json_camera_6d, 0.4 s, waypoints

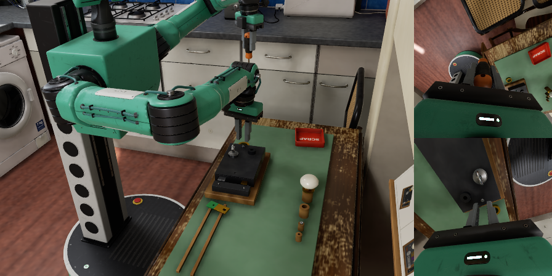R 115 -5 1217, 5 86 51, -86 -23 46, 19. L 158 -346 1446, 5 86 50, 55 39 -73, 31. Base. Camera 1469, -5 -86 -51
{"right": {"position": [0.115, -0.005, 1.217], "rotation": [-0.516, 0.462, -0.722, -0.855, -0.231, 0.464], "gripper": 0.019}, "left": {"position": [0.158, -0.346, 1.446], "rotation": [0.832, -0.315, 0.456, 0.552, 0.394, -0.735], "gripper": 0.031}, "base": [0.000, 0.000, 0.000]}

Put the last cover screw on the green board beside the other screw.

{"right": {"position": [0.118, 0.015, 1.230], "rotation": [-0.516, 0.461, -0.722, -0.856, -0.231, 0.463], "gripper": 0.019}, "left": {"position": [0.158, -0.346, 1.446], "rotation": [0.832, -0.315, 0.457, 0.552, 0.394, -0.735], "gripper": 0.000}, "base": [0.000, 0.000, 0.000]}
